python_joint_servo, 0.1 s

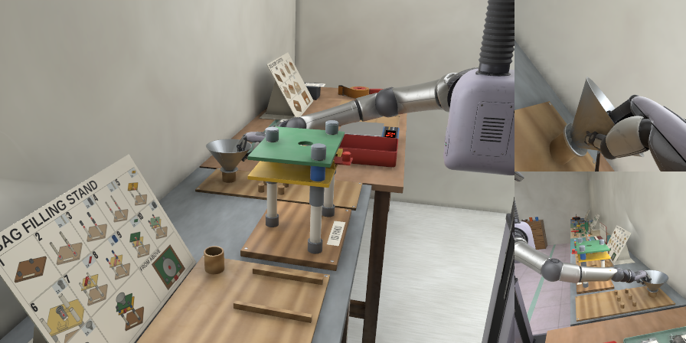R joints 67 44 96 62 -156 -8 58, 720 -223 87, 52 10 -85, 83 17 53, 0, tips 14 33 104, 18 41 105, 3 40 104, -11 42 101. Torso joints 771. Base. Camera 214 1151 617, 29 -88 -37, -95 -31 -1
arm.servo_j([1.175, 0.763, 1.675, 1.082, -2.728, -0.148, 1.019])
arm.gripper.move(0.000)
arm.move_thumb(0.014, 0.033, 0.104)
arm.move_index(0.018, 0.041, 0.105)
arm.move_middle(0.003, 0.040, 0.104)
arm.move_ring(-0.011, 0.042, 0.101)
torso.move(0.771)
base.move(0.000, 0.000, 0.000)

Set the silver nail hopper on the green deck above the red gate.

arm.servo_j([1.122, 0.772, 1.765, 1.105, -2.788, -0.150, 1.023])
arm.move_thumb(0.020, 0.073, 0.074)
arm.move_index(0.014, 0.014, 0.087)
arm.move_middle(0.005, 0.030, 0.097)
arm.move_ring(-0.009, 0.038, 0.099)
